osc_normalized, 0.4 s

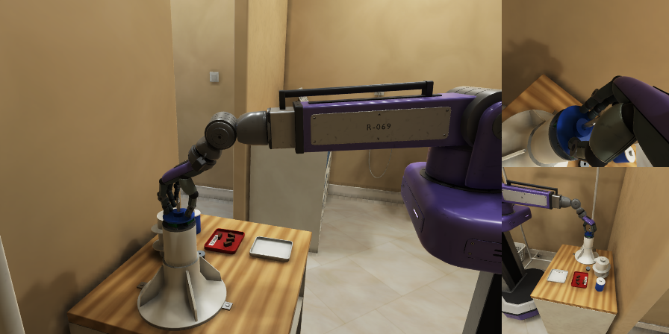R 662 119 253, 0 -1 -100, 100 -1 0, 40, tips 15 20 122, 21 75 123, 4 75 123, -12 74 120, -28 77 107. Camera 304 723 584, 27 -91 -30, -96 -29 2

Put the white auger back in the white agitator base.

[-0.002, -0.006, 0.260, 0.000, 0.000, 0.000, -0.27, 0.001, -0.067, 0.000, 0.000, 0.071, 0.000, 0.000, 0.069, -0.001, 0.000, 0.068, 0.000, 0.000, 0.060, -0.011]
